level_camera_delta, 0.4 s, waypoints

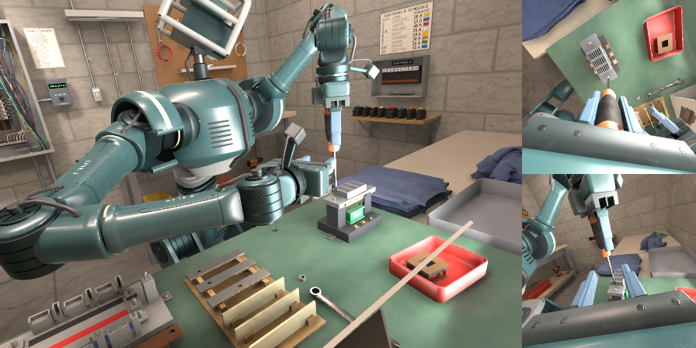R 97 180 556, 55 5 83, 83 0 -55, 44. L 149 153 642, 0 100 0, -8 0 -100, 33. Base. Camera 401, -3 33 94, 99 10 0

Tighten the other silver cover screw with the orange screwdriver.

R500500500 L502498500500442500467 B500500500
